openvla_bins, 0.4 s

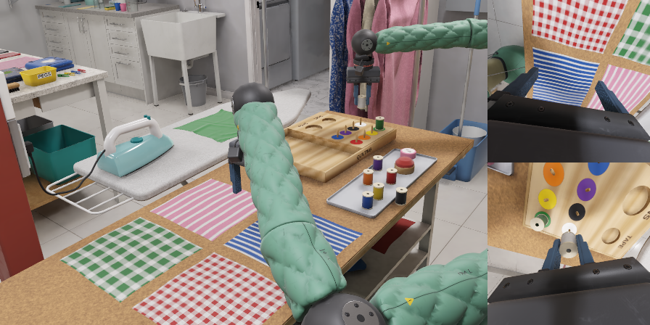R 422 -219 1773, 6 90 42, -99 -1 15, 29. L 30 71 1086, 6 90 43, -75 -24 61, 110. Base. Camera 706, -5 -91 -42

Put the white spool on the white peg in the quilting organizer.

130 142 140 128 128 128 53 128 128 128 128 128 128 255 128 128 128
